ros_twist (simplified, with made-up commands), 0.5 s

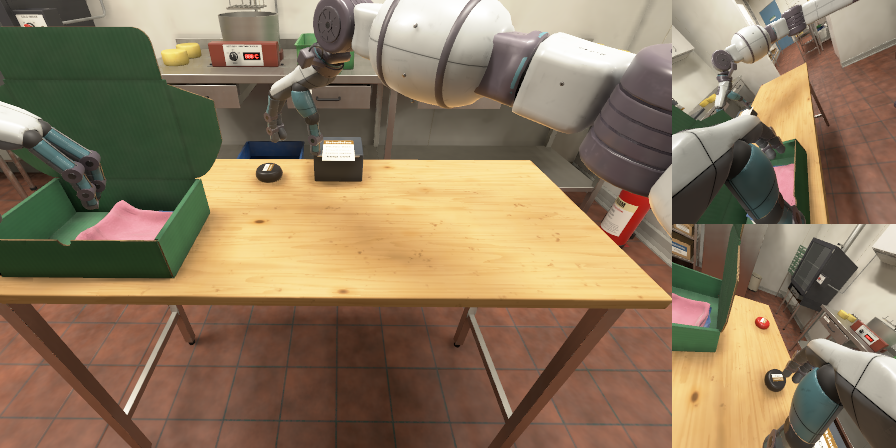R 940 88 129, -1 1 -100, 63 78 0, 94, tips 21 1 153, 30 115 154, 6 115 154. L 635 404 166, 1 0 -100, -40 92 0, 95, tips 21 0 153, 30 -115 154, 6 -115 154. Base. Head 0 37. Camera 261 0 415, 80 0 -60, 0 -100 0

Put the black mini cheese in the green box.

right_twist: {linear: {x: 0.079, y: 0.097, z: -0.055}, angular: {x: 0.01, y: -0.01, z: -0.25}}
right_gripper: {position: 0.094}
right_thumb: {thumb_x: 0.000, thumb_y: 0.000, thumb_z: 0.000}
right_index: {index_x: 0.000, index_y: 0.000, index_z: 0.000}
right_middle: {middle_x: 0.000, middle_y: 0.000, middle_z: 0.000}
left_twist: {linear: {x: 0.001, y: 0.000, z: 0.000}, angular: {x: 0.00, y: 0.00, z: 0.08}}
left_gripper: {position: 0.094}
left_thumb: {thumb_x: 0.000, thumb_y: 0.000, thumb_z: 0.000}
left_index: {index_x: 0.000, index_y: 0.000, index_z: 0.000}
left_middle: {middle_x: 0.000, middle_y: 0.000, middle_z: 0.000}
cmd_vel: {linear: {x: 0.000, y: 0.000}, angular: {z: 0.000}}
head: {pan: 0.00, tilt: 0.00}
